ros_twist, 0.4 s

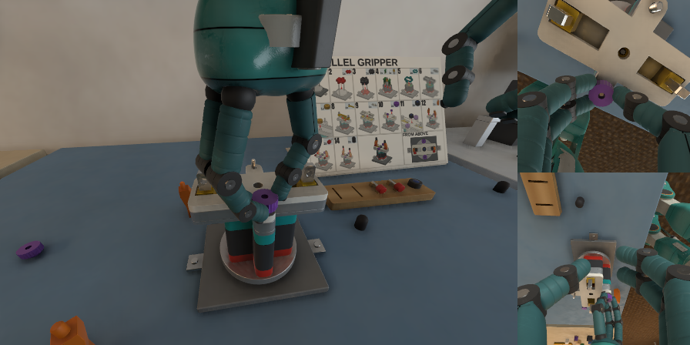R 344 -250 223, 0 31 -95, -100 -8 -2, 24, tips 0 -21 145, 12 20 147, -12 20 147. L 331 -44 146, 0 -1 -100, 44 -90 1, 14, tips 0 16 145, 12 -15 146, -12 -15 146. Base. Head -9 30. Camera 197 -15 249, 85 -14 -51, -16 -99 0

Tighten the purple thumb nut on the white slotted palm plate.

right_twist: {linear: {x: 0.000, y: 0.000, z: 0.000}, angular: {x: 0.00, y: 0.00, z: 0.00}}
right_gripper: {position: 0.024}
right_thumb: {thumb_x: 0.000, thumb_y: 0.000, thumb_z: 0.000}
right_index: {index_x: 0.000, index_y: 0.000, index_z: 0.000}
right_middle: {middle_x: 0.000, middle_y: 0.000, middle_z: 0.000}
left_twist: {linear: {x: -0.003, y: -0.002, z: 0.000}, angular: {x: 0.01, y: 0.00, z: -2.02}}
left_gripper: {position: 0.000}
left_thumb: {thumb_x: 0.000, thumb_y: 0.005, thumb_z: 0.003}
left_index: {index_x: 0.000, index_y: -0.004, index_z: 0.001}
left_middle: {middle_x: 0.000, middle_y: -0.005, middle_z: 0.002}
cmd_vel: {linear: {x: 0.000, y: 0.000}, angular: {z: 0.000}}
head: {pan: 0.00, tilt: 0.00}
